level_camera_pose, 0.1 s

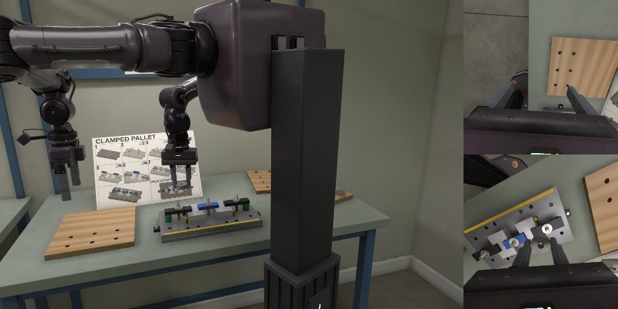R -175 366 970, 0 100 0, -100 0 5, 35. L -439 299 779, 0 100 0, -25 0 97, 102. Base. Camera 525, -1 27 96, 100 2 0
R456592493500600500400500505035 L390575445500600500475500597102 B500500500

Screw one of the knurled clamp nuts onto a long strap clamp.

R452598492500600500400500492000
